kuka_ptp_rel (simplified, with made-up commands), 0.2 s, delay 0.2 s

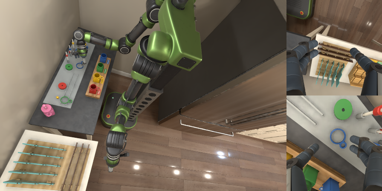R joints -10 12 85 34 -111 58, 523 -81 955, 17 5 -98, 73 -68 9, 67, tips 0 -43 145, 12 42 147, -12 42 147. L joints 81 6 129 -14 -96 -165, 117 632 1151, 0 0 -100, -22 97 0, 70, tips 0 44 146, 12 -43 147, -12 -43 147. Torso joints 788. Base. Camera 213 655 2012, -24 -46 -85, -94 -13 33

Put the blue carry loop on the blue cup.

R: PTP_REL {A1 0.09, A2 2.71, A3 -5.88, A4 -0.07, A5 -0.34, A6 -0.46}
R: GRIP(68.0)
L: PTP_REL {A1 0.08, A2 -0.02, A3 0.06, A4 0.07, A5 -0.01, A6 -0.05}
L: GRIP(70.1)
